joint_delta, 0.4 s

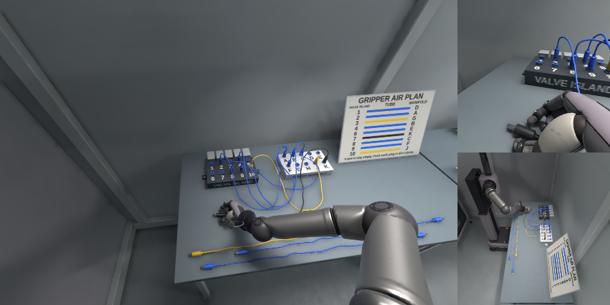R joints 71 49 61 112 -19 33 -21, 454 -14 11, 10 70 -70, 99 -14 0, 14, tips 13 21 104, 13 58 105, 5 36 62, -8 34 55. Torso joints 824. Base. Camera 130 -11 679, 69 -7 -72, -11 -99 0

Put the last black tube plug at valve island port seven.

R502500498501504500498491t499506500i500493500m500500500r500500499 B500500500
